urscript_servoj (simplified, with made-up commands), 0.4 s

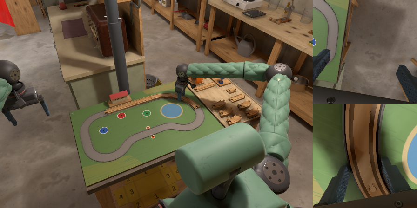R joints 109 51 -115 100 100 -78 8, 798 -315 28, 0 -1 -100, -61 79 0, 54. L joints 139 70 -110 107 113 -110 38, 618 485 362, 0 0 -100, -1 100 0, 110. Torso joints 445. Base. Camera -121 265 965, 67 -29 -68, -41 -91 -2
right: servoj([1.9009, 0.8873, -2.0076, 1.7509, 1.7376, -1.3633, 0.1480])
right: rq_move(129)
left: servoj([2.4195, 1.2285, -1.9162, 1.8628, 1.9712, -1.9223, 0.6673])
left: rq_move(0)
set_torso([0.445])
set_base([0.000, 0.000, 0.0000])

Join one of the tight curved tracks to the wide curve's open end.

right: servoj([1.9502, 0.9081, -2.0090, 1.7673, 1.7649, -1.4000, 0.0896])
left: servoj([2.4214, 1.2276, -1.9151, 1.8620, 1.9727, -1.9244, 0.6679])
set_torso([0.444])
set_base([0.000, 0.000, -0.0001])
